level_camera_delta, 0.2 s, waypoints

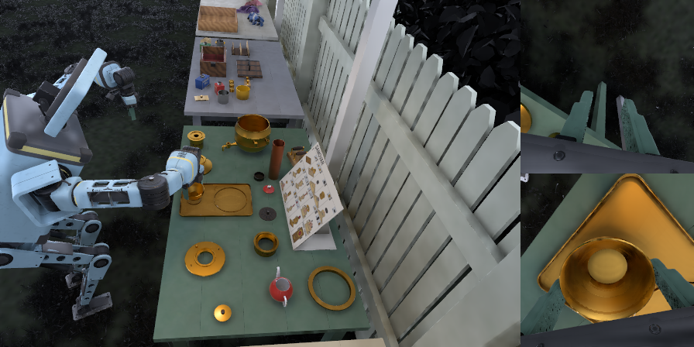R -207 1088 1064, 0 100 0, 48 0 88, 95. L -558 935 1407, 0 100 0, -52 0 85, 35. Base. Camera 1155, 6 67 74, 100 -9 0

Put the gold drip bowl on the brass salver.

R500510500500499500490 L500501500500500501500
